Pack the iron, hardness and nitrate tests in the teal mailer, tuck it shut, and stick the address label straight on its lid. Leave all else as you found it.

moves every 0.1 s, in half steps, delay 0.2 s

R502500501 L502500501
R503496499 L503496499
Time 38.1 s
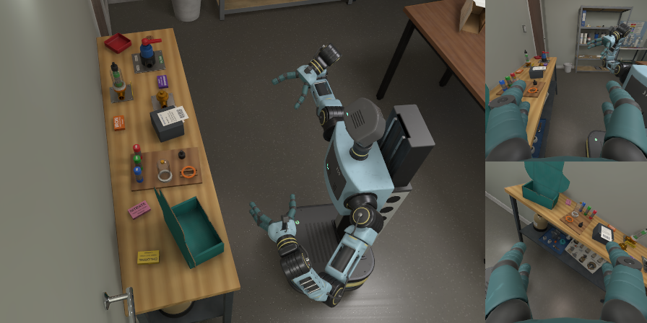C555 R559798542427552455434467568112t519434631i519566631m481566631r481434631e601835606 L539794416477516596597499523112t519566631i519434631m481434631r481566631e589851368

R503490499e500490500 L503490499e500490500
R503480499e500480500 L503480499e500480500
R502468501e500470500 L502468501e500468500
R502458501e500460500 L502458501e500460500
R502448501e500450500 L502448501e497450501
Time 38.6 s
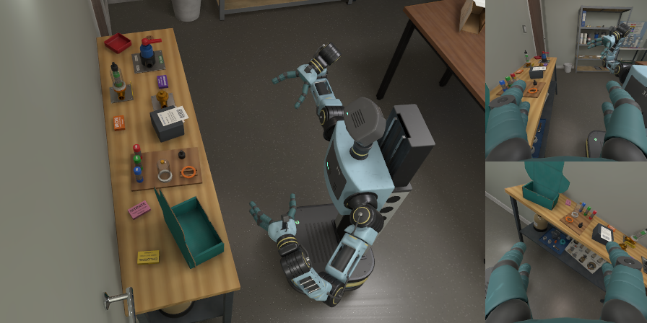C555 R559796542428552455434467568112t519434631i519566631m481566631r481434631e601832606 L539792416477516596597499523112t519566631i519434631m481434631r481566631e589848368

R503440499e500440500 L503438499e496442500
R503436499e502438501 L503436499e496440500
R503442499e500442500 L503442499e498444499
R502446501e500448500 L502448501e500448500
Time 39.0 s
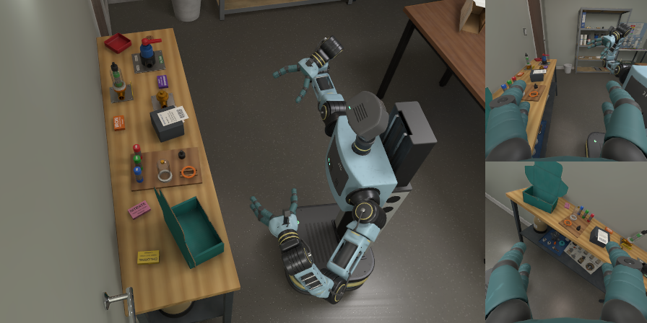C555 R559786542428552455434467568112t519434631i519566631m481566631r481434631e601822606 L539782416477516596597499523112t519566631i519434631m481434631r481566631e589838368

R502450501e500452500 L502448501e500450500
R502448501e500450500 L502448501e500448500
R503446499e500448500 L503446499e500448500
R503448499e500450500 L503448499e500450500
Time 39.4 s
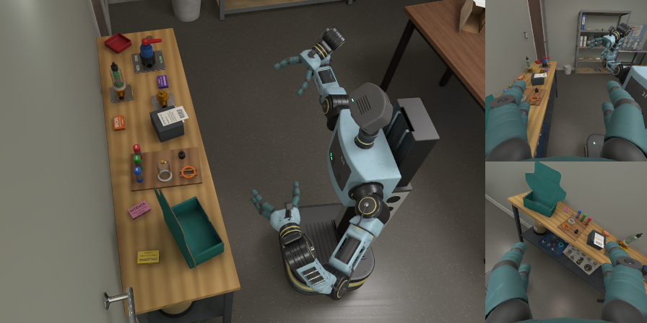C555 R559777542428552455434467568112t519434631i519566631m481566631r481434631e601812606 L539773416477516596597499523112t519566631i519434631m481434631r481566631e589829368

R503452499e500452500 L503450499e500452500
R502454501e500454500 L502452501e500454500
R502452501e500454500 L502454501e500454500
R502452501e500454500 L502454501e500454500
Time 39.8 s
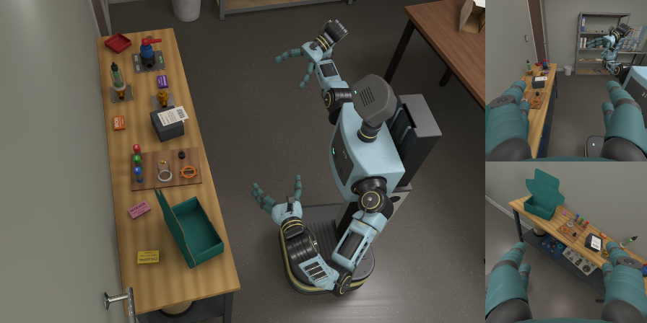C555 R559768542428552455434467568112t519434631i519566631m481566631r481434631e601804606 L539764416477516596597499523112t519566631i519434631m481434631r481566631e589820368

R503454499e500454500 L503454499e500454500
R503454499e500456500 L503454499e500454500
R503452499e500452500 L503450499e499452502
R502448501e500450500 L502448501e499450502
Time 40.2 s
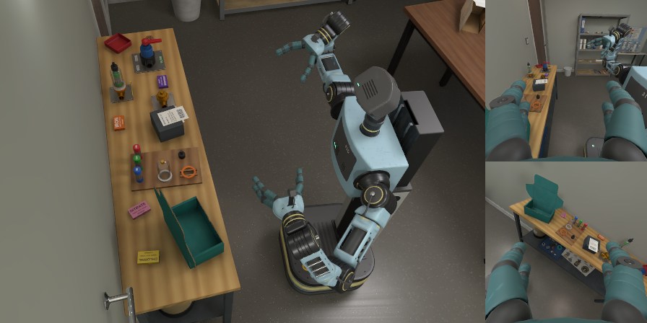C555 R559758542428552455434467568112t519434631i519566631m481566631r481434631e601795606 L539755416477516596597499523112t519566631i519434631m481434631r481566631e589812368

R502448501e500450500 L504448502e500448500
R504450502e500452500 L504450502e500450500
R503450499e500450500 L503450499e500450500
R503450499e500450500 L503450499e500450500
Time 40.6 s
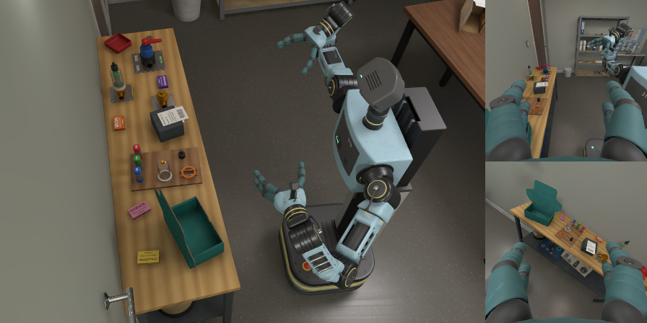C555 R558749542428552455434467568112t519434631i519566631m481566631r481434631e601786606 L539746416477516596597499523112t519566631i519434631m481434631r481566631e589803368

R503448499e500450500 L503448499e500450500
R503448499e500450500 L503448499e500450500
R503450499e500452500 L503450499e500450500
R502456501e500458500 L502456501e502454501
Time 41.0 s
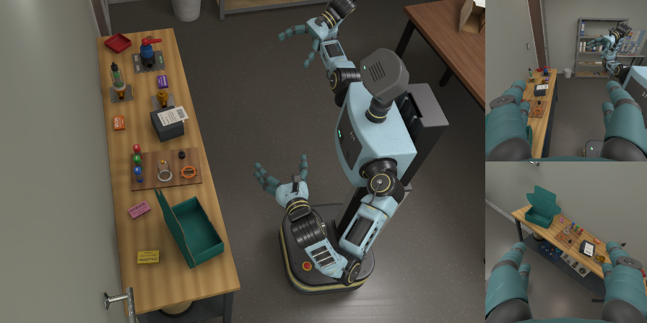C555 R559742542428552455434467568112t519434631i519566631m481566631r481434631e601777606 L539738416477516596597499523112t519566631i519434631m481434631r481566631e589794368

R502464501e499466497 L502464501e506462501
R504474502 L502474501
R504486500
hold
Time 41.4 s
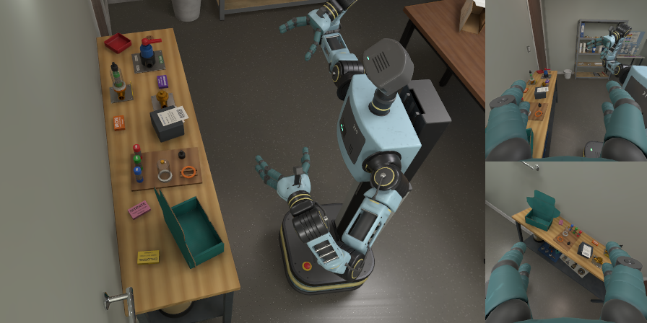C555 R558734542428552455434467568112t519434631i519566631m481566631r481434631e601771606 L539730416477516596597499523112t519566631i519434631m481434631r481566631e589787368

hold
hold
hold
L506498501504500497500
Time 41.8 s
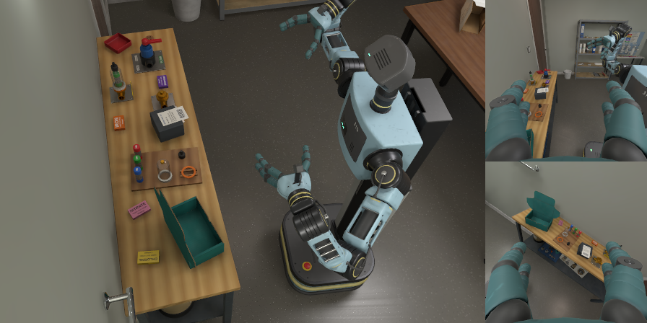C555 R559733542428552455434467568112t519434631i519566631m481566631r481434631e601770606 L539730416477516596597499523112t519566631i519434631m481434631r481566631e589787368

L508496507513504489500
L511494513528508474500e508520507
L514490517543514458500e517532507
L517486514561520437500e527546510
L520482504579528417500e536558513
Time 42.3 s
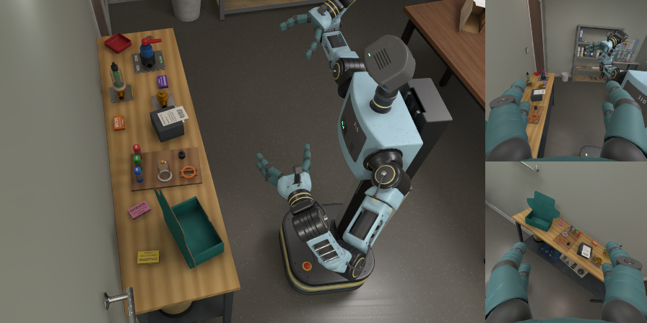C555 R559733542428552455434467568112t519434631i519566631m481566631r481434631e601770606 L540728418483505598597483518112t519566631i519434631m481434631r481566631e591790368

L517476486593540396500e547568518
L507476461607552378500e560574523
L491486429618566361500e574576526
L469508397629580349500e590576531
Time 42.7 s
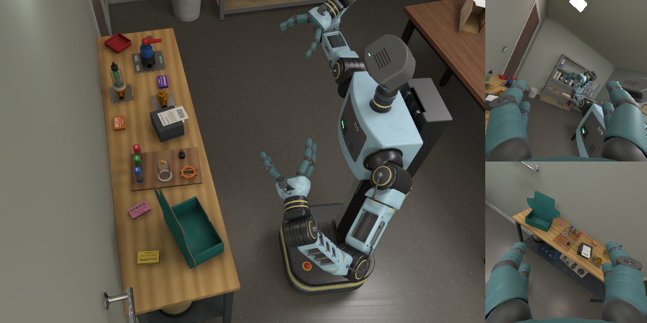C555 R559733542428552455434467568112t519434631i519566631m481566631r481434631e601770606 L543724417493469595576437485112t519566631i519434631m481434631r481566631e599801371

L444544368644594343500e605572534
L427592349658606342500e618562539
L415650345673612348500
L421708360686612357500
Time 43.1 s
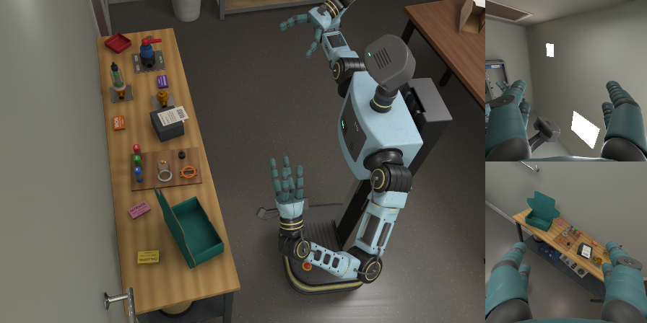C555 R559733542428552455434467568112t519434631i519566631m481566631r481434631e601770606 L534728394468417547472461412112t519566631i519434631m481434631r481566631e616813376

L440758388698604368500
L471788428707590378500
L507794470709574383500
L542766516699558389500
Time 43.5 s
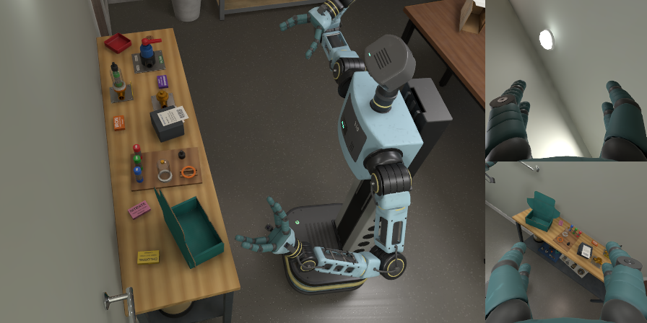C555 R559733542428552455434467568112t519434631i519566631m481566631r481434631e601770606 L521763374421439502443573463112t519566631i519434631m481434631r481566631e641817382

L566716551676544397500e595450506
L578658574648532407500e572450498
L580608584619526419500e553452490
L574570581593520430500e536458488
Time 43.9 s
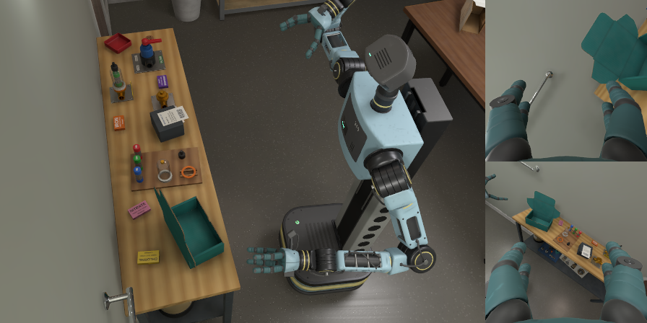C555 R559733542428552455434467568112t519434631i519566631m481566631r481434631e601770606 L527809376400508503508569572112t519566631i519434631m481434631r481566631e659809383

L563542573569518444500e524464486
L549524556550514459500e515472485
L533512536530510473500
hold
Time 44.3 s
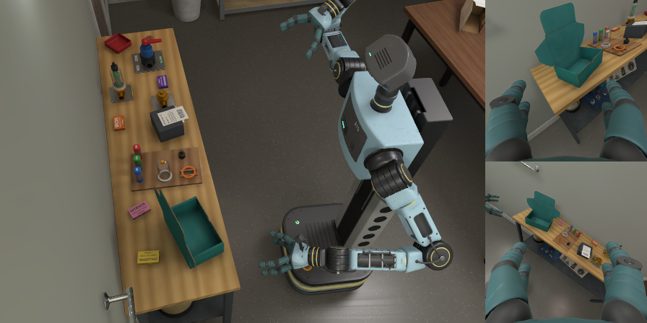C555 R559733542428552455434467568112t519434631i519566631m481566631r481434631e601770606 L541823390413540528536512593112t519566631i519434631m481434631r481566631e665802381

L506500506
hold
L500498500500500500500
hold
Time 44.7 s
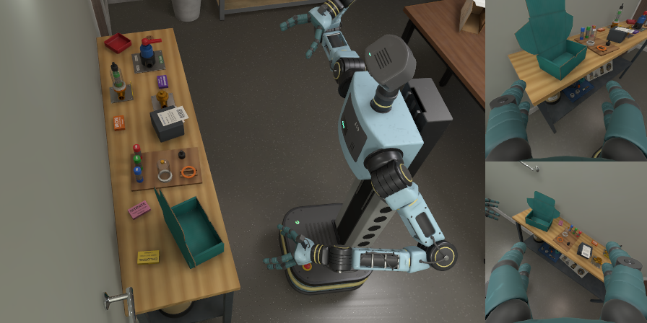C555 R559733542428552455434467568112t519434631i519566631m481566631r481434631e601770606 L544824394418545535539500592112t519566631i519434631m481434631r481566631e665801381

R500500500
R489496508496500500500
R461490534484504500500 L501500498
R415488581466512500500e509560491
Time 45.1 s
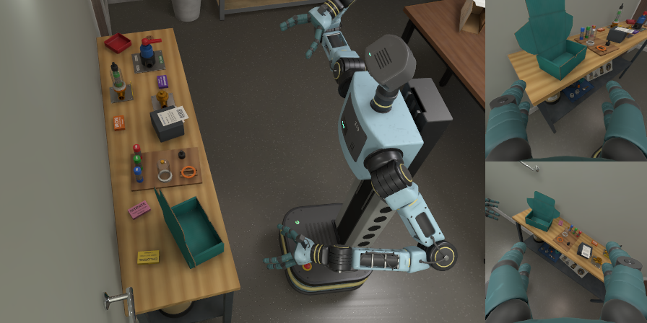C555 R558733543428552455434468568112t519434631i519566631m481566631r481434631e601771606 L544824394418545535539500592112t519566631i519434631m481434631r481566631e665801380

R362512651451528498500e527592483
R325574731445550493500e554616472
R329674805450574482500e582626458
R383786852468592467500e612620444
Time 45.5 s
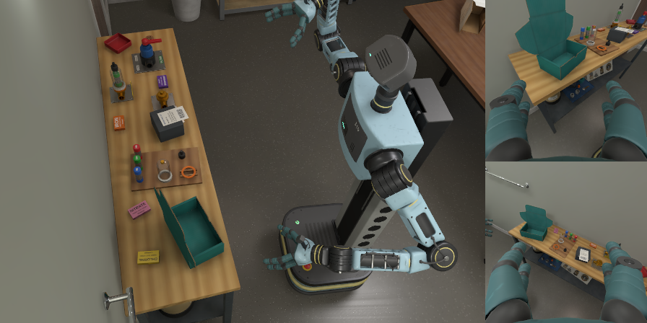C555 R538734565422540452443488582112t519434631i519566631m481566631r481434631e604784603 L544824394418545535539500592112t519566631i519434631m481434631r481566631e665801380

R481870856489598449500e634598436
R590896814507592436500e640570435
R666856744516574432500e629542438
R676764663518552441500e599520451
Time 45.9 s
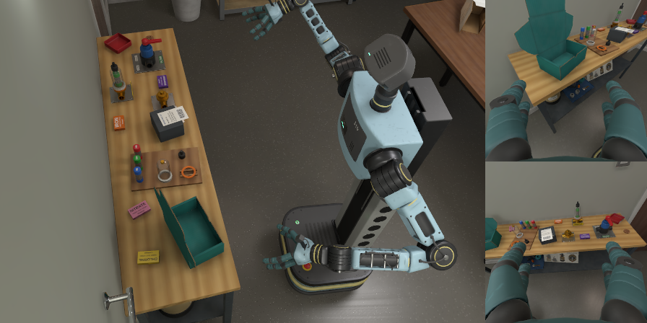C555 R532799631420560494498508600112t519434631i519566631m481566631r481434631e624802593 L544824394418545535539500592112t519566631i519434631m481434631r481566631e665801380

R628654587513532459500
R565568535
hold
R504504502
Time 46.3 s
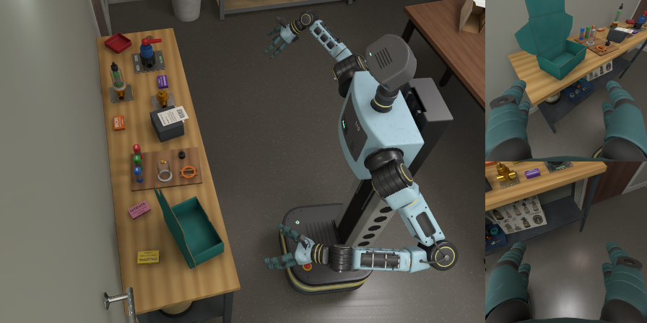C555 R553826647436576511517501598112t519434631i519566631m481566631r481434631e637805586 L544824394418545535539500592112t519566631i519434631m481434631r481566631e665801380

hold
hold
B502499503
B511495513
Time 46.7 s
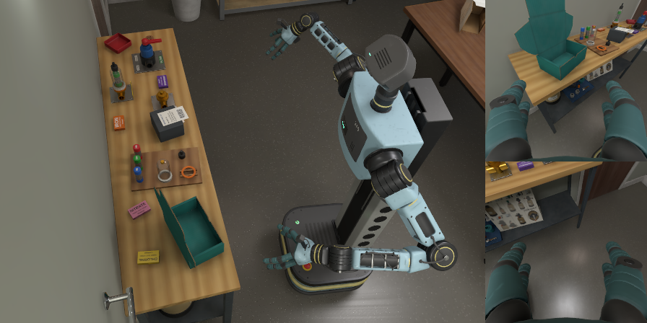C555 R553827647437576511518500598112t519434631i519566631m481566631r481434631e637805586 L544824394418545535539500592112t519566631i519434631m481434631r481566631e665801380

B523489527
R491504500 B536483542
B546479553
B553477562
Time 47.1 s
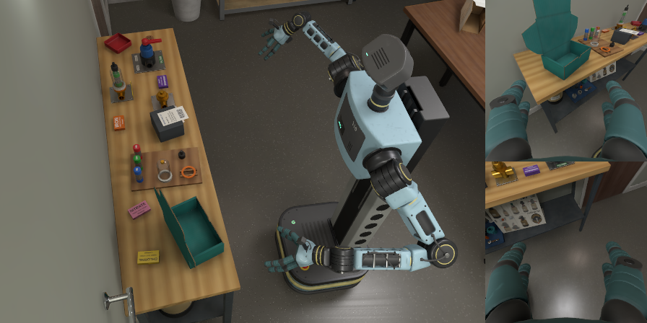C555 R534826643435576507511500599112t519434631i519566631m481566631r481434631e620805589 L542824390415545529532500595112t519566631i519434631m481434631r481566631e663801385

B556476566
B556475566
B553477561
B546480554
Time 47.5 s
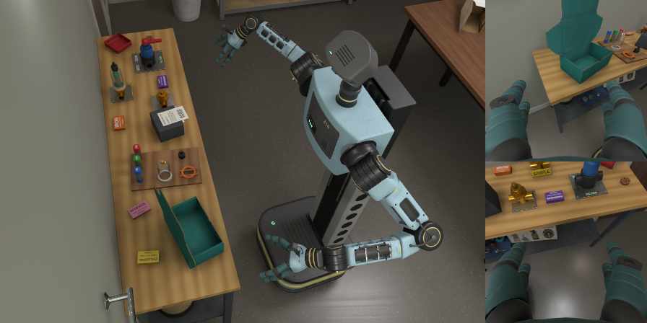C555 R479827628436577495492500600112t519434631i519566631m481566631r481434631e576805590 L536824381412545512514500599112t519566631i519434631m481434631r481566631e656801399

B536484543
B524488529
B511495514
hold
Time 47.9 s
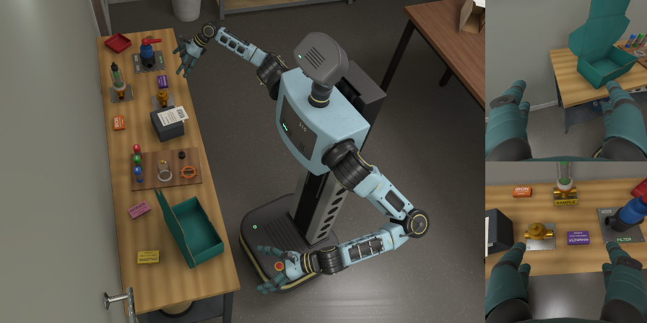C555 R443827611438577486479500598112t519434631i519566631m481566631r481434631e546805586 L532824373411545501501500600112t519566631i519434631m481434631r481566631e650801408

hold
hold
hold
hold
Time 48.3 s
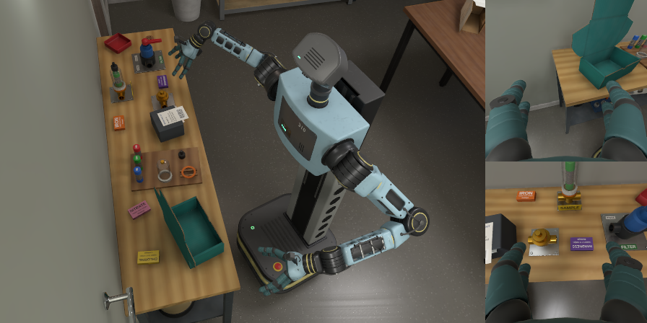C555 R444826610437576486478500598112t519434631i519566631m481566631r481434631e545805586 L534824373411545500500500600112t519566631i519434631m481434631r481566631e650801408

hold
hold
hold
R490518515
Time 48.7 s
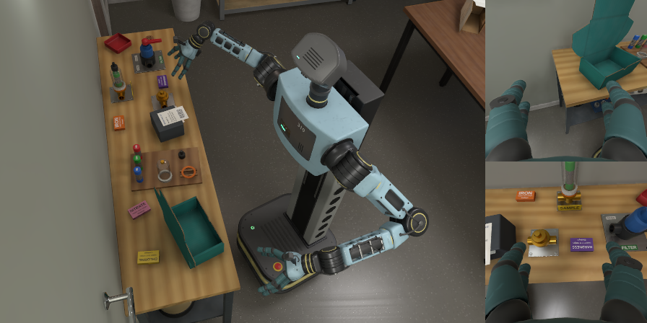C555 R443827610437576486478500598112t519434631i519566631m481566631r481434631e544805586 L533824373411545500500500600112t519566631i519434631m481434631r481566631e650801408

R475540530
R462566550
R455578558
R458574548
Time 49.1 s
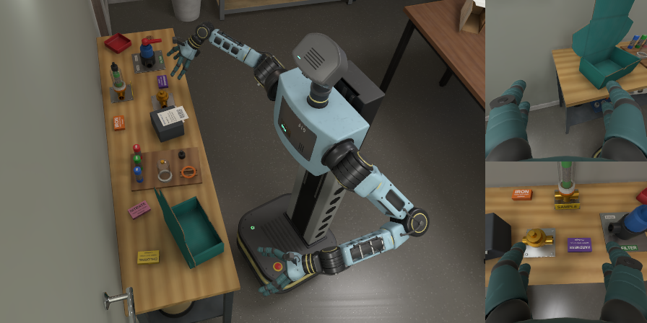C555 R440833615437576485478501598112t519434631i519566631m481566631r481434631e540805586 L533824373411545500500500600112t519566631i519434631m481434631r481566631e650801408

R464560528
R478534511
R491514504
hold
